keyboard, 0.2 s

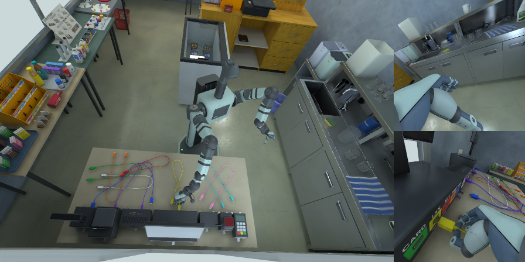R 33 1299 254, 5 87 -50, -99 12 10, 0, tips 13 30 90, 16 44 91, 6 38 53, -8 36 47. L 747 1201 751, 20 91 -37, -87 0 -48, 81, tips 13 10 103, 18 -89 104, 3 -89 105, -11 -90 102. Base. Camera 1336, 10 83 55, 99 -12 0

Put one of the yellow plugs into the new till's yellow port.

R> r1 s4 thumb 1 2 -1 index 1 -2 -1
